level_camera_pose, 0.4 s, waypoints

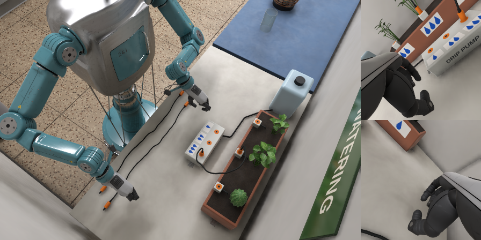R -178 1007 232, 3 100 -8, 80 -7 -60, 14, tips 17 27 107, 17 67 108, 7 43 74. L 109 1004 615, 13 99 -3, -86 13 49, 14, tips 17 -26 107, 17 -67 108, 6 -43 74. Base. Camera 1914, 2 88 48, 100 -2 0
R455752308503600492580493440014t500500500i500500500m500500500 L527751404513599497414513549014t500500500i500500500m500500500 B500500500

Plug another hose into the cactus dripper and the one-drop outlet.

R434758300478592467583500445013t501499500 L513759419522592532419500558014t501500500i500501500m500500499
